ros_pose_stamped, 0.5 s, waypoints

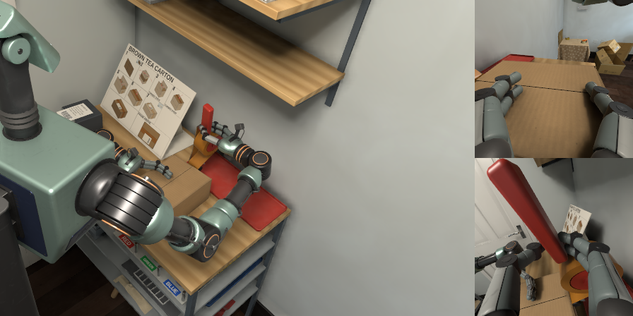R 632 -115 293, 28 96 -3, 93 -28 -24, 18, tips 0 -17 145, 12 13 145, -12 23 148. L 465 -44 119, 0 -96 -28, -100 3 -8, 101, tips 0 60 146, 12 -58 147, -12 -58 146. Base. Camera -374 -582 1178, 71 24 -67, 45 -88 16
right_pose: {position: {x: 0.6319, y: -0.1145, z: 0.2927}, orientation: {x: -0.623, y: -0.358, z: -0.500, w: 0.482}}
right_gripper: {position: 0.0180}
right_thumb: {thumb_x: 0.0000, thumb_y: -0.0171, thumb_z: 0.1451}
right_index: {index_x: 0.0115, index_y: 0.0132, index_z: 0.1452}
right_middle: {middle_x: -0.0115, middle_y: 0.0229, middle_z: 0.1476}
left_pose: {position: {x: 0.4651, y: -0.0445, z: 0.1190}, orientation: {x: 0.539, y: -0.589, z: 0.443, w: 0.407}}
left_gripper: {position: 0.1006}
left_thumb: {thumb_x: 0.0000, thumb_y: 0.0596, thumb_z: 0.1456}
left_index: {index_x: 0.0115, index_y: -0.0579, index_z: 0.1465}
left_middle: {middle_x: -0.0115, middle_y: -0.0582, middle_z: 0.1465}
base: {forward: 0.0000, left: 0.0000, turn_left: 0.000}

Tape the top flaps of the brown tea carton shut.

right_pose: {position: {x: 0.6387, y: -0.0976, z: 0.3001}, orientation: {x: -0.569, y: -0.438, z: -0.554, w: 0.421}}
right_gripper: {position: 0.0011}
right_thumb: {thumb_x: 0.0000, thumb_y: 0.0126, thumb_z: 0.1294}
right_index: {index_x: 0.0115, index_y: -0.0048, index_z: 0.1382}
right_middle: {middle_x: -0.0115, middle_y: -0.0176, middle_z: 0.1265}
left_pose: {position: {x: 0.4651, y: -0.0433, z: 0.1107}, orientation: {x: 0.541, y: -0.594, z: 0.443, w: 0.398}}
left_gripper: {position: 0.0855}
left_thumb: {thumb_x: 0.0000, thumb_y: 0.0533, thumb_z: 0.1465}
left_index: {index_x: 0.0115, index_y: -0.0579, index_z: 0.1467}
left_middle: {middle_x: -0.0115, middle_y: -0.0566, middle_z: 0.1466}
base: {forward: 0.0001, left: 0.0001, turn_left: 0.000}
